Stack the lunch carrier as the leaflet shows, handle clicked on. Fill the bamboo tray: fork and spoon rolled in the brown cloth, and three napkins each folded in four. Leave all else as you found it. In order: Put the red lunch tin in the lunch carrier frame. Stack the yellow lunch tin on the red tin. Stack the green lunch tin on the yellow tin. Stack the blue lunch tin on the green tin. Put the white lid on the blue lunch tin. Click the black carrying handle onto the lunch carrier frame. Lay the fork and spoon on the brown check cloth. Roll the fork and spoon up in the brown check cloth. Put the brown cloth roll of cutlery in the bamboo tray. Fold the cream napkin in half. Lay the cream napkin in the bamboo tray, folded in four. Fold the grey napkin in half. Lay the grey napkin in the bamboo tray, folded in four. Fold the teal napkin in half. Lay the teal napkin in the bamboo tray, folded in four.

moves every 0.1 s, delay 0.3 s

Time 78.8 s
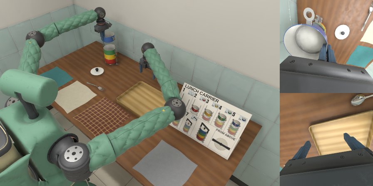C543 R509751571500600500574500432110e538712448 L422729662500600500432500426004e319686588

hold
hold
hold
hold
hold
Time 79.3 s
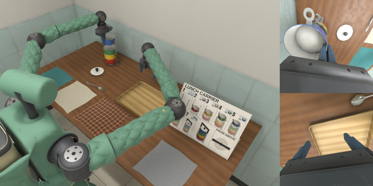C543 R509750571500600500574500432110e539712448 L422734663500600500432500427004e319688588

hold
L501497498
L501497497
hold
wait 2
L500498498
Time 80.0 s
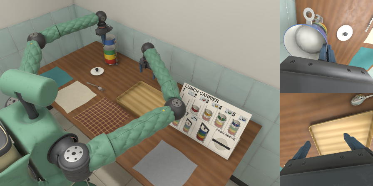C543 R509750571500600500574500432110e538712448 L423734663500600500432500427004e319688588

L500501498500499499500
L499503499
L499503499
L500503498500500500500
L500503498
L500503498
L500503498
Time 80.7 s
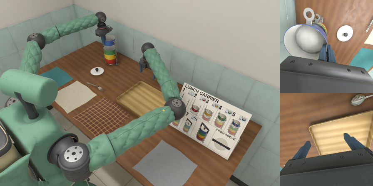C543 R509750571500600500574500432110e538712448 L422737663501600500433500426004e318690588

L500503498
L500503499
L500503499e512503502
L500503498e511504502
L500503498e511504502
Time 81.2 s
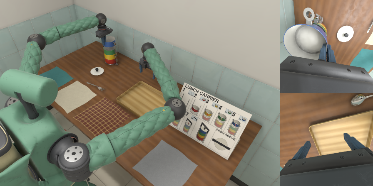C543 R509750571500600500574500432110e538712448 L422740663501600499433500426004e318691588

L499504498
L500503498
L500503499
L500503499
L500503498
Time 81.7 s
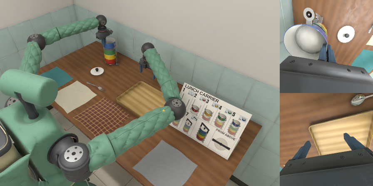C543 R509751571500600500574500432110e538712448 L422743663501600499433500426004e318691588

L500503498
L500503498
L500503499
L500503499
L500503498
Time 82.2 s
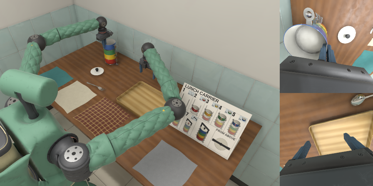C543 R509750571500600500574500432110e538712448 L422746663501600499433500426004e318693589

L499503498
L500497498
L500497499
hold
hold
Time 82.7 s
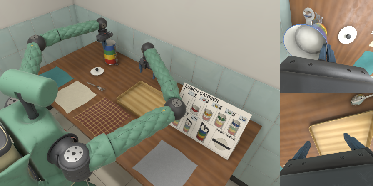C543 R509750570500600500574500432110e538712448 L422748662501600500433501426004e318694589

hold
hold
L500498498500500500540
L500498498500500500540
L500498498500500500540
L500498499500500500525
